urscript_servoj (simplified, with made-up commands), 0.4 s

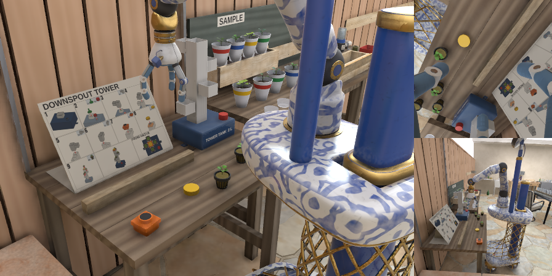R joints -93 30 -61 110 32 58 -3, 354 301 321, 1 1 -100, 93 36 1, 100, tips 0 -58 146, 50 29 147, -50 29 146. Torso joints 575. Base. Camera -640 733 710, 78 -44 -45, -49 -87 0
servoj([-1.6267, 0.5320, -1.0602, 1.9182, 0.5568, 1.0046, -0.0478])
rq_move(76)
set_thumb([0.000, -0.058, 0.146])
set_index([0.050, 0.029, 0.147])
set_middle([-0.050, 0.029, 0.146])
set_torso([0.575])
set_base([0.000, 0.000, 0.0000])

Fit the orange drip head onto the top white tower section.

servoj([-1.7114, 0.6669, -0.9054, 1.9716, 0.7170, 0.8445, 0.0229])
rq_move(75)
set_middle([-0.051, 0.029, 0.147])
set_torso([0.574])
